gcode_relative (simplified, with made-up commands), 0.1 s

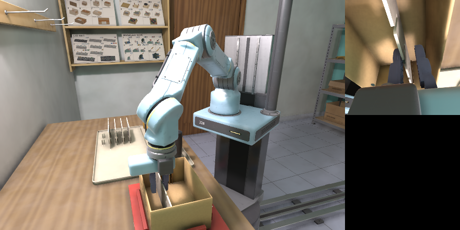R 695 208 85, 0 0 -100, 87 -50 0, 18. Camera 996 536 427, -68 -66 -33, -69 72 -2

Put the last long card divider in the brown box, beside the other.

G91 G1 X-1.4 Y0.1 Z11.7
